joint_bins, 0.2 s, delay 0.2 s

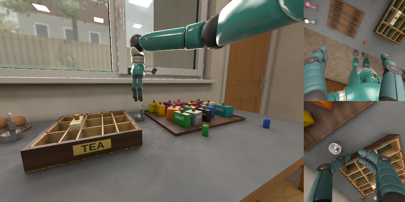R joints 99 78 -69 76 -81 94 71, 561 -392 138, -4 3 -100, -65 76 5, 18, tips 0 -18 145, 12 17 147, -12 17 146. L joints 142 58 -76 75 -61 115 -34, 486 145 416, 0 0 -100, 0 -100 0, 126, tips 0 75 145, 12 -74 147, -12 -74 147. Torso joints 416. Base. Head -46 9. Camera 165 -67 205, 69 -71 -16, -72 -70 0

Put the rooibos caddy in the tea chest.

126 145 119 123 135 120 126 37 128 128 128 128 128 128 128 128 128 128 128 128 128 128 128 128 255 128 128 128 128 128 128 128 128 128 128 128 128 128 128 128
